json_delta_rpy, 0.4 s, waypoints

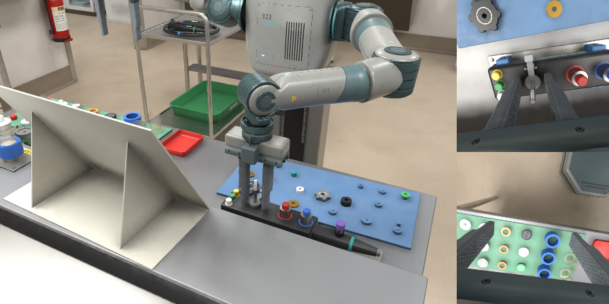R 344 -496 1131, 0 0 -100, 0 100 0, 128. L 740 169 930, 0 0 -100, 2 100 0, 39. Base. Camera 1447 462 1520, -76 -39 -52, -45 89 -1

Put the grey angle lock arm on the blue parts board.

{"right": {"position": {"x": -0.4, "y": 0.3, "z": 0.3}, "rotation": {"roll": -0.1, "pitch": -0.1, "yaw": 0.0}}, "left": {"position": {"x": 0.0, "y": 0.0, "z": 6.0}, "rotation": {"roll": 0.1, "pitch": 0.1, "yaw": -0.1}, "grip": 0.00}, "base": {"forward": -0.1, "left": -0.4, "turn_left": 0.0}}
